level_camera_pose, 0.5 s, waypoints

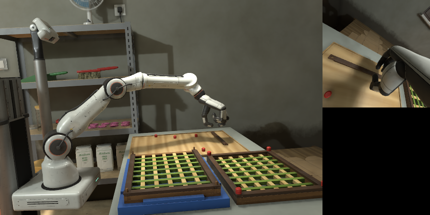R 284 326 1391, 0 100 -1, 99 -1 -12, 10, tips 24 45 154, 25 89 157, 9 62 105, -14 58 94, -30 56 84. Base. Camera 1171, -1 14 99, 100 6 0
R571582598500600499599499488010t500500500i500500500m500500500r500500500l500500500 B500500500

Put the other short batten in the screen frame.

R577595612501600500600499505009t500499500m500500499r500500499l500501500
